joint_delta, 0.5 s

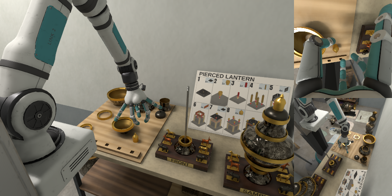R joints 5 31 118 -22 36 158, 496 -93 116, -8 -22 -97, -81 -56 19, 57, tips 0 -45 147, 110 -36 132, 19 26 147, -19 27 147, -113 -37 129. Torso joints 760. Base. Camera -187 -435 641, 80 36 -48, 38 -92 -5

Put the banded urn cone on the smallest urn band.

R410527460466573519474t500517499i503499497m494492499r506492499l500500500 B500500500
